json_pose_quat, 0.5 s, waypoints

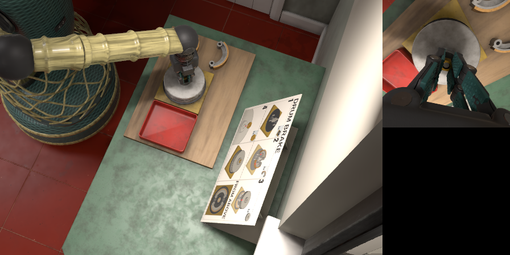R 697 38 127, 0 0 -100, 66 75 0, 15. Camera 1114 -612 1766, -17 29 -94, 85 53 1
{"arm": {"position": [0.697, 0.038, 0.127], "rotation": [0.002, 0.353, 0.936, 0.001], "gripper": 0.015}}

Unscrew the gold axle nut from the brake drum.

{"arm": {"position": [0.696, 0.038, 0.127], "rotation": [0.001, -0.177, 0.984, 0.005], "gripper": 0.000}}
